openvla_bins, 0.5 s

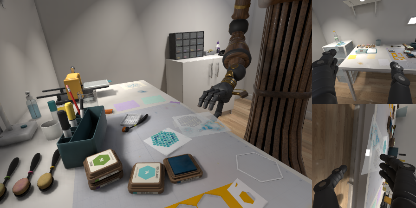R 209 34 639, -60 73 -31, -45 -64 -63, 80, tips 0 -52 145, 23 46 147, 0 46 147, -23 46 147. L 643 -56 81, -83 32 -45, -51 -11 86, 126, tips 0 76 145, 23 -74 147, 0 -74 147, -23 -74 147. Camera 1043, -7 -93 -37

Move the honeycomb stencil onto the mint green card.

123 127 126 110 116 141 94 128 137 128 128 114 128 128 114 128 128 114 128 128 128 128 128 128 128 255 128 128 128 128 128 128 128 128 128 128 128 128
